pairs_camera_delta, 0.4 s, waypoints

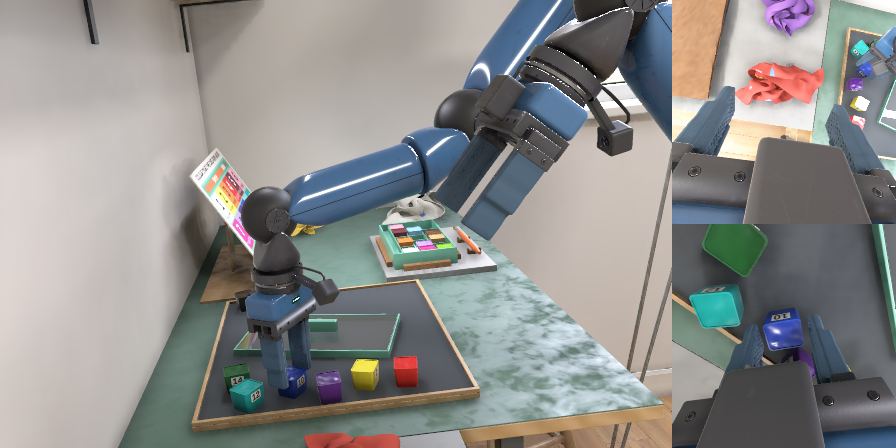R -65 203 885, 10 96 26, 50 -27 82, 47. L 120 -16 583, -56 81 16, -7 -25 97, 94. Camera 457, -10 -96 -25

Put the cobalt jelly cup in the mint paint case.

R: position x=+0 y=+0 z=+0 grip=-16 | L: position x=+0 y=+0 z=+0
